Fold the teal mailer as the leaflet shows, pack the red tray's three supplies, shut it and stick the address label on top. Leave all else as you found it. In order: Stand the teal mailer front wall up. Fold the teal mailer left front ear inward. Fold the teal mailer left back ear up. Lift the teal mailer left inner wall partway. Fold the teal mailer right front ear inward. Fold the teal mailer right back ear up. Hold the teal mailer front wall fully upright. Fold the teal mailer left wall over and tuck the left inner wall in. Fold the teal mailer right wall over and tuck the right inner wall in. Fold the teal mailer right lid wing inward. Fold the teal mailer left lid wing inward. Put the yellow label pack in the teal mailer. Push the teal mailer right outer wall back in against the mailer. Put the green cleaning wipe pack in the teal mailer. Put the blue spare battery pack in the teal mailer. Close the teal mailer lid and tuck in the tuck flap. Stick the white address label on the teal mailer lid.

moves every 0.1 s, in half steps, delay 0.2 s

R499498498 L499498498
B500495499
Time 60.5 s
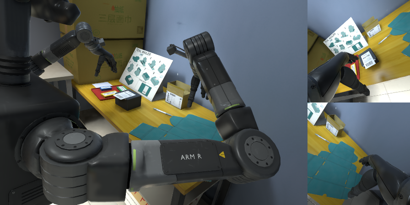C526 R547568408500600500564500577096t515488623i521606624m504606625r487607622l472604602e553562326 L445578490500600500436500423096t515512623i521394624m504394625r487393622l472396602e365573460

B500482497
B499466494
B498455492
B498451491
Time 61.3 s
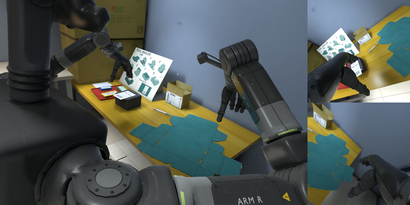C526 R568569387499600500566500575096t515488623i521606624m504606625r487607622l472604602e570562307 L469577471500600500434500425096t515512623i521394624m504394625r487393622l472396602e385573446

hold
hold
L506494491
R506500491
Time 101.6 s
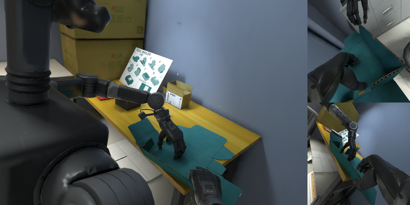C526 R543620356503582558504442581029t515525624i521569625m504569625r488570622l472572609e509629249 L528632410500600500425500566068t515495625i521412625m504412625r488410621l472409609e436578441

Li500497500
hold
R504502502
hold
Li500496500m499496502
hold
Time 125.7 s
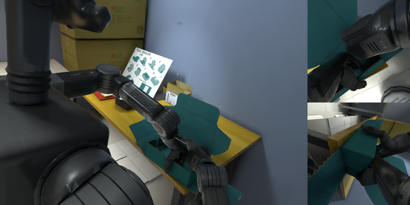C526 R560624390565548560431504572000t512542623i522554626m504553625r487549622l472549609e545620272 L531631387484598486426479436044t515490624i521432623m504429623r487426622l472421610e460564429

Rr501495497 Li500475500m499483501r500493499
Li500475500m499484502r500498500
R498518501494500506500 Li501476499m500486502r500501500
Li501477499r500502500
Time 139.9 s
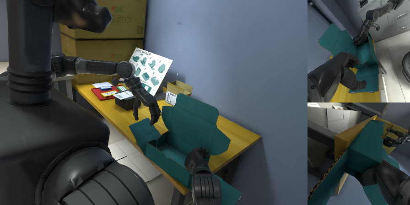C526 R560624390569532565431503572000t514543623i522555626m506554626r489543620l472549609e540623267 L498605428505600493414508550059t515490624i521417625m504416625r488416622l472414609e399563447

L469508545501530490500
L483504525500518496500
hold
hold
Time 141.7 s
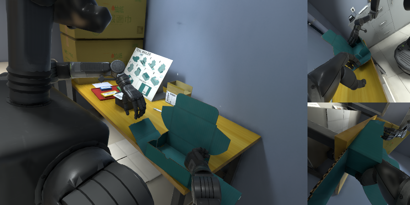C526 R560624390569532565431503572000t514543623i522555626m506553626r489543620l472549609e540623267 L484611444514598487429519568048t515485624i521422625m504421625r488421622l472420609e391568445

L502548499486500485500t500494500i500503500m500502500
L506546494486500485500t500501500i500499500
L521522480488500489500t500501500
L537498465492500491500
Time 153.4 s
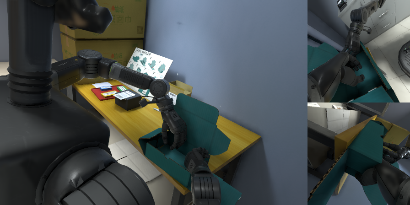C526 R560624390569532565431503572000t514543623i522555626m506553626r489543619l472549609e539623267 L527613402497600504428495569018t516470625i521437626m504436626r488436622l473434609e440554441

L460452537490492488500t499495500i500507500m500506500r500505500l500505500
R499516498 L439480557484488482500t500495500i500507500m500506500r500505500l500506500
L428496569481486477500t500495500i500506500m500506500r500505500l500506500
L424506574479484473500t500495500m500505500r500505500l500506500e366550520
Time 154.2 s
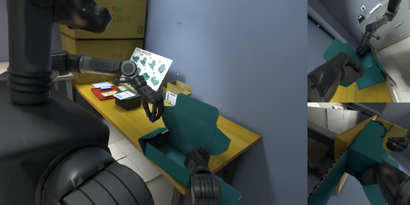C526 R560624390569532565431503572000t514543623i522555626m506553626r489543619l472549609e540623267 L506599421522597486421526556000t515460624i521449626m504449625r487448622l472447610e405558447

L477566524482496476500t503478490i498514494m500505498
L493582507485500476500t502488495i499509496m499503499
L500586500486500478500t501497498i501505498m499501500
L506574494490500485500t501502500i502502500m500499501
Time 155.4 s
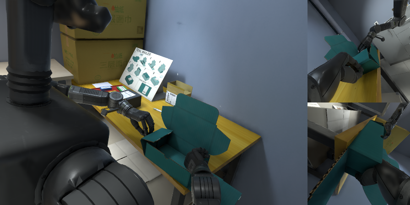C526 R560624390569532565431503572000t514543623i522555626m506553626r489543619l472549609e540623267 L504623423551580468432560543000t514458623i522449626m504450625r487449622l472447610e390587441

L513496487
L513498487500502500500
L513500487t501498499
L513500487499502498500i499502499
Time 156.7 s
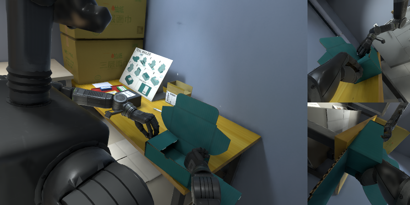C526 R560624390569532565431503572000t514543623i522555626m506553626r489543619l472549609e540623267 L509622419551578464436562545000t514458623i521449625m504451625r487449622l472447610e396590441

L501488502493514493500i500491500m500490501r500492500l500494499e521526492
L498486501492506491500t501505500i499495499m500491500l500494500e506524491
L500482500493502493500m500492500l500496500e500516493
L502482499495500496500i499497500m500494501e501512494
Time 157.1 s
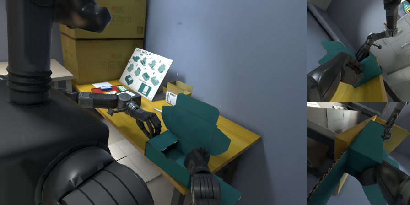C526 R560624390569532565431503572000t514543623i522555626m506553626r489543619l472549609e540623267 L509620419550573453447569550011t514467624i522441625m504442624r487440622l473439609e401597438

L506482494499500498500m500499501e504508495
L506486491i500498501m500502501e505508497
L506492494m500503500
Li501501500
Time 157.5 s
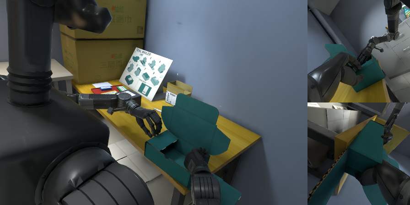C526 R560624390569532565431503572000t514543623i522555626m506553626r489543619l472549609e539623267 L510617419552570451450572548017t515469624i520438625m504436625r487438622l472436609e401599437

Lt500498501
hold
hold
Lt499498499
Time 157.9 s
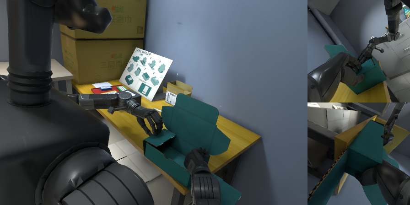C526 R560624390569532565431503572000t514543623i522555626m506553626r489543619l472549609e540623267 L510616418552570451449572548017t515469624i521438625m504438625r487438622l472436609e401599437

hold
L505498497501500502500t499502499i500497500m500497500r500496500l500497500
L514498489505500504500t500509499i500491500m500491500r500491500l500491500
L523498483511500510500t500517499i500486500m500486500r500489500l500488500
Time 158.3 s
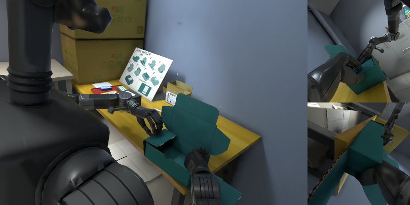C526 R560624390569532565431503572000t514543623i522555626m506553626r489543619l472549609e540623267 L511616418552570451449571548016t515469624i521437625m504437625r487437622l472435609e402599438

L519498486515500516500t500516499r500489500l500489500
L512498490520500521500t500512499
L508500490521500522500t500506500
L510502489522500524500
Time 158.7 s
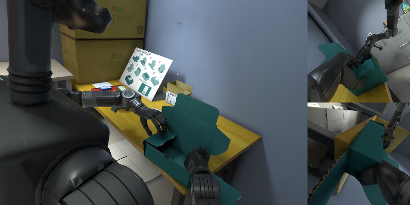C526 R560624389569532565431503572000t514543623i522555626m506553626r489543619l472549609e540623267 L514616416546578457444563553046t515485623i521424625m504424625r487425622l472423609e405596439

L511504491521500522500t500499501
L510506489520500521500t501494501i500502500m500501500r500504500l500503500e526456515
L508508490519500519500t501485499i499507499m500504499r500506500l500506500
L509508492519500519500t502477497i499510499m500506499l500505500
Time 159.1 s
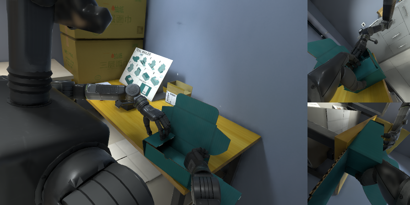C526 R560624389569532565431503572000t514543623i522555626m506553626r489543619l472549609e540623267 L515617415532590469435544562051t515489624i521424625m504423625r487423622l472421609e409588443

L509508492518500517500t501482497
L509506492514500515500t500491499i500506499m500505500r500502500l500502500
L506502494508500509500t499497500i500503500r500506500l500506500
Lt499499500i500501500m500501500r500505500
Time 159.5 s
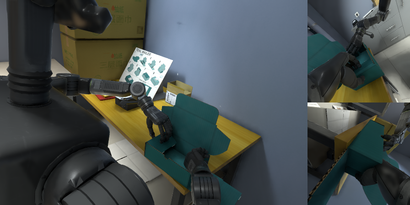C526 R560624389569532565431503572000t514543623i522555626m506553626r489543619l472549609e540623267 L516620414519597482430526567029t516475623i521432624m504430624r487429622l472427609e416580445

L502502496t499500500i500499500
Lt499501500
Lt499502501i500498501m500499501
L501508502511500498500
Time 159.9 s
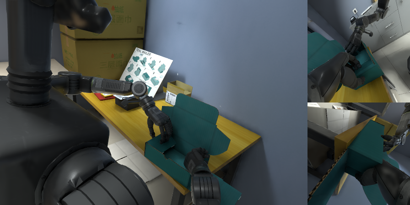C526 R560624389569532565431503572000t514543623i522555626m506553626r489543619l472549609e539623267 L516620413517597484429524567031t515478624i521432624m504431624r487434622l472433609e417579445

L501518506525500494500t500499500i501500500m500501500r500501500
L503524508533498493500i500501500r500502500l500502500
L505526508537498491500i500498500m500498500r500496500l500495500
L509520506532496491500t500505500i500492500m500493500r500489500l500488500
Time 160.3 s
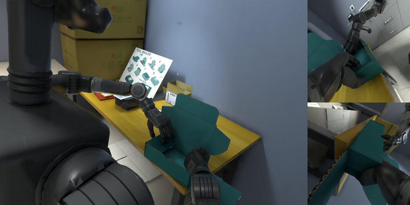C526 R560624389569532565431503572000t514543623i522555626m506553626r489543619l472549609e539623267 L517622414520598494430518569033t515478624i521431625m504431625r487435622l472433609e416578445

L508516505527496495500i500492500r500489500
L507512503521496496500i500494500m500496500e508484502
L506512501519496497500
L507512503525496494500
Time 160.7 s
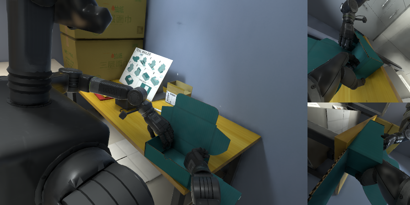C526 R560624389569532565431503572000t514543623i522555626m506553626r489543619l472549609e539623267 L519626416524596516429506570044t515482624i521422625m504425625r487425622l472422609e417576446

L508512505530496491500i500501500
L505508504522496491500i500502500
Li500503500
hold
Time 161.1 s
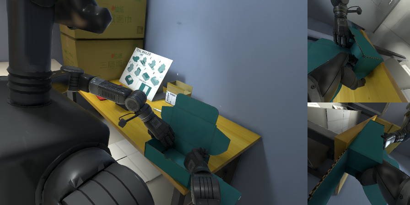C526 R560624389569532565431503572000t514543623i522555626m506553626r489543619l472549609e539623267 L520629418528590534427497568046t515483624i521421625m504424625r487424622l472421609e418574446

L500500500i500503500
hold
L503500501505500497500t500496500i500501500m500504500r500505500l500504500
L509504499515500490500t500495500i500499500m500505500
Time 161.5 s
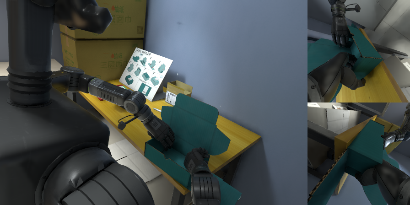C526 R560624389569532565431503572000t514543623i522555626m506553626r489543619l472549609e539623267 L520629418529589535426497567045t515483624i521422625m504424625r487424622l472421609e418574446

L512506500523498483500r500505500l500505500
L508506505527498479500t500496500r500505500l500505500
L504504510524500478500t500501500i500501500m500499500r500502500l500503500
L501504509519500481500t501489498i500507499m500503499
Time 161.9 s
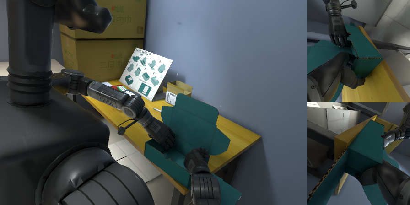C526 R560624389569532565431503572000t514543623i522555626m506553626r489543619l472549609e539623267 L522630419537580547425496566039t515479624i521422625m504428625r487430622l472427609e417579445

L500504507515500486500t503474493i499516498m500508498
L497504507511500488500t504463485i499522495m501511497
L498502504507500493500t504468487
L501500497t504469486i500514496m500509498r500503500l501503500
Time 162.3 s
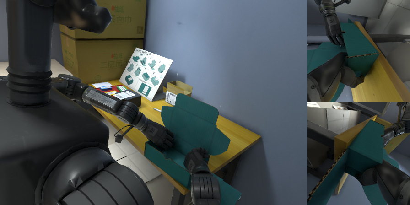C526 R560624389569532565431503572000t514543623i522555626m506553626r489543619l472549609e539623267 L522630421544571555425496566022t515469623i521431625m504433624r487431622l472428609e414583444

L501498494m500507499r500507500l501507500
L501500494501504497500t503472486i500507498m500507499r500508500l500508500
L501500497t503471486i500509498m500506499r500507500l500507500
L499500498t503470485i500510497m500507498
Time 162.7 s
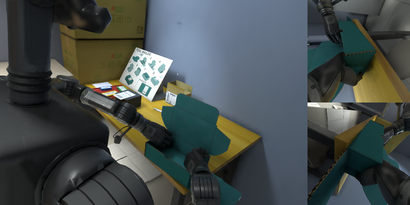C526 R560624389569532565431503572000t515543623i522555626m506553626r489543619l472549609e539623267 L521630423545568557424496565004t516461621i521442622m504442623r487437622l473435609e412585444

L498500501m500509497r500503500l500503500
L500502500t503470484i499512495m500510496r500503500l500503500
Lm501511496r501506498
Lr501506498
Li499512496
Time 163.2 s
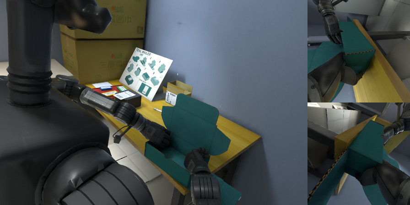C526 R560624389569532564431503573000t515543623i522555626m506553626r489543619l472549609e539623267 L521630423546568557424496565004t516460622i521442623m504442624r487441622l472440609e412584444

hold
L500506500504502495500
L500510500506502491500
L497514499510502489500i500511496m500511495
L497520499511502488500
L497524499511502488500t504468483i500513494m500508496r500505498
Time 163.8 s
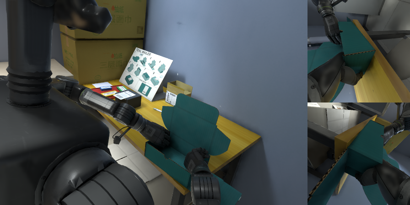C526 R560624389569532565431503572000t515543623i522555626m506553626r489543619l472549609e539623267 L521630423547567558424496565004t516461622i520443623m505443624r488442622l472441609e411585444

L498528501
L498528501510504489500
L497528502
hold
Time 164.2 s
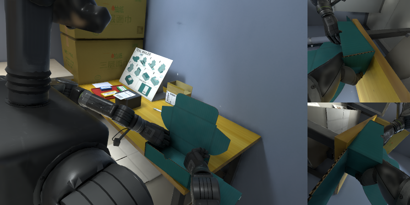C526 R560624389570531565431503573000t514543623i522555626m506553626r489543619l472549609e539624267 L521629422548564560424496564004t516462622i521444623m505443624r487443622l472441609e411587443

hold
Lt504470485i499510496m500507497
Lt502477490i499506497m499505498r501504499
Lt502482492i499504498m499504498r501503499
Lt501485494i500502499m500503499r500503499
Lt501487496i500501500r500502499
Lt501488496m500502499
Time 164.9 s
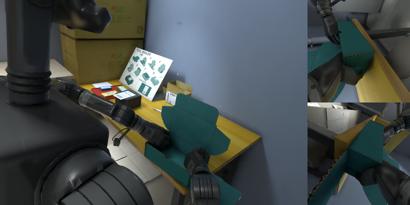C526 R560624389570531565431503573000t514543623i522555626m506553626r489543619l472549609e539624267 L521629422548564560424496565005t516463623i520443623m504443624r488443622l472441609e411587443

Lt500489496i499500500
Lt500490497i500499500
Lt500491497m500501500
L498522504504504495500t501488496i500501500m500502500
L499510506495504503500t501487495m500502499
L500504507490506504500t501485495i500503499m500504498l500501500e495474508
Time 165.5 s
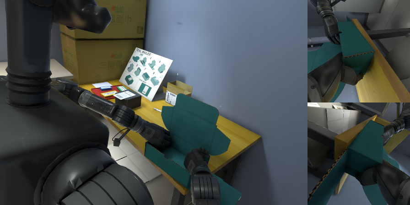C526 R560624389570532564431503573000t514543623i522555626m506553626r489543619l472549609e539624267 L521630422548564560424496565007t516464623i520442623m504442624r488443622l472441609e411587443

L500500507489512497500t503486495i500503499
L498500508487514491500
L498500508488516489500t502487496
L500504507494512487500r500503499
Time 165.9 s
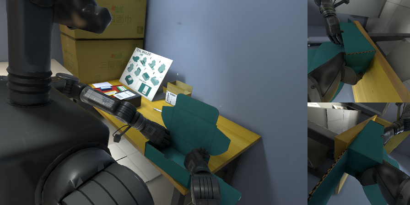C526 R560624389569532565431503572000t515543623i522555626m506553626r489543619l472549609e539623267 L521630422548571552427499569005t515462623i520442624m504442624r488443622l472442609e410581445

L499508506505506485500
L498514504512504485500m501504499l500502499
L498522504512504485500m501503499
L496526505511504488500
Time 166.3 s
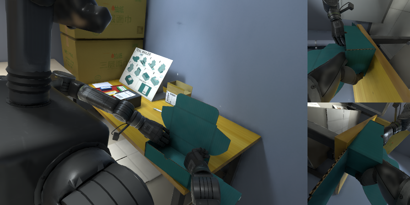C526 R560624389570532564431503573000t515543623i522555626m506553626r489543619l472549609e539623267 L521629422555569547431506572005t517463624i520443623m504443624r487443622l472442610e408581445

hold
hold
hold
L496526505
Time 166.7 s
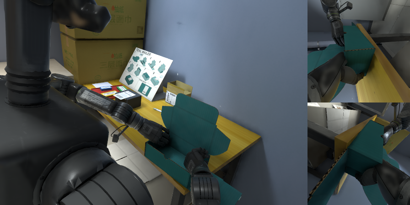C526 R560624389570531565431503573000t514543623i522555626m506553626r489543619l472549609e539623267 L521629422557566550431505572005t518464624i520443623m505443624r487443621l472443609e407583444

hold
hold
L499518503502504496500t499492498i500501500m500501500r500501500l501500500
L502512503494504501500t501500500i500501500m500501500r500500501l500499500
L504508502496504500500t501501500i500499500m500499500r500499500
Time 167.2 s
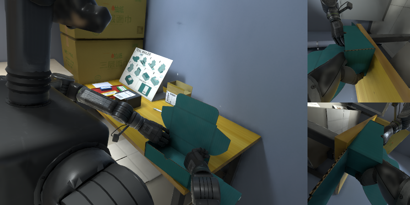C526 R560624389570532564431503573000t514543623i522555626m506553626r489543619l472549609e539623267 L521629422556567549431505572005t518464624i520443623m505443625r487443621l472443609e408582445

L506504501497502499500t501501500m500499500r500499499l499499500
R502514499499498498500 Li500499500l500499500
R502514499497498502500 Lm500499500r500499500
R500514500497500502500 Li500501500
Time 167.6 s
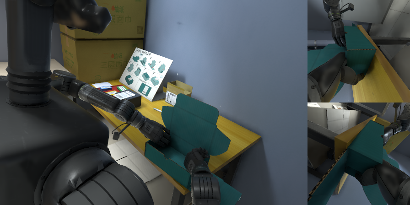C526 R560624389569532564431503573000t515543623i522555626m506553626r489543619l472549609e539623267 L521629422554571545431506573009t518467624i520442623m504443625r487443621l472442609e409580445

R500514500 Lt501498499i500503500
hold
hold
L501506502504500495500t501497499
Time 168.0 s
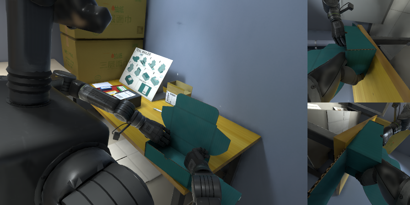C526 R560624389569534564431504572000t514543622i522555626m506553626r489543619l472549609e540623267 L522629422554571545432506573010t518467624i520443624m504442625r487442621l473441609e409580445

L501508502507500493500i500501499
L500510500507500493500t500496499
hold
Lt499495499
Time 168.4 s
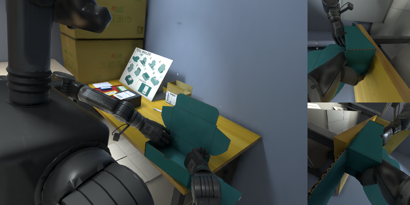C526 R560624389569534564431503572000t514543622i522555626m506553626r489543619l472549609e540623267 L522629422556568547432506573009t519467624i520444623m504442625r487442621l473441609e408582444

L500512500503502498500
hold
Lt498494499
Li500501500
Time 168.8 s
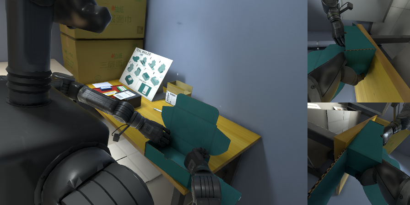C526 R560624389569534564431503572000t514543622i522555626m506553626r489543619l472549609e540623267 L522629422557568547432506573009t519467624i520444623m504442625r487442621l473441609e408582445

Lt496499500i501494503m500504501r500505500l500504500
Lt496500500
Li500495501m500505500r500505500l500504500
Lt498497499i500501499m500501499
Lt500482494i499509497m500504497r501502499
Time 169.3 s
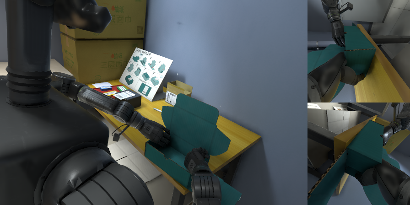C526 R560624389569534564431503572000t514543622i522555626m506553626r489543619l472549609e540623267 L522629422556568547432506573011t517468625i521440626m504444626r487445622l473444609e408582445

Lt503468487i499516495m500507496r501505498
Lt505459479i499519492m500510495r501506497l500502500
Lt504461480i500514494l501502499
Lm501510495l501503499
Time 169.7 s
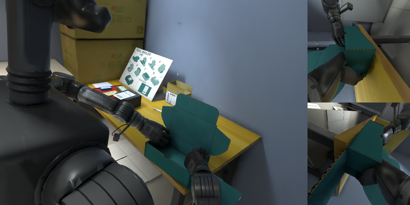C526 R560624389569534564431503572000t514543622i522555626m506553626r489543619l472549609e540623267 L522629422556568547432506573005t516466624i520446623m504446624r488446622l472445609e408582445

L498512501
hold
L497512502
L497514502504500495500
